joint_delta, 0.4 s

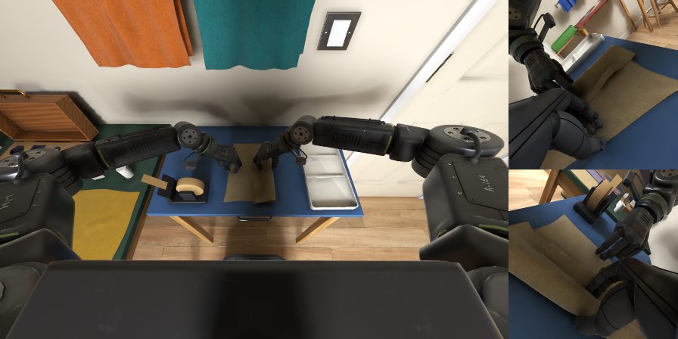R joints 76 39 -98 101 96 -43 -35, 459 -43 816, 0 0 -100, 4 100 0, 32, tips 13 15 105, 20 59 105, 5 60 106, -8 34 55, -17 33 50. L joints 66 47 -87 103 100 -47 -47, 446 83 813, 0 -7 -100, 0 100 -7, 10, tips 13 -28 104, 20 -51 105, 5 -51 105, -8 -34 56, -18 -33 50. Torso joints 681. Base. Head 0 58. Camera 122 0 1337, 53 0 -85, 0 -100 0

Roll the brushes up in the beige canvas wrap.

R499499500499500500499484t500503500i500495500m500494500l500500500 L498499500498501502498502t501501501i500500501m500500500r500500500l500500500 B500500500
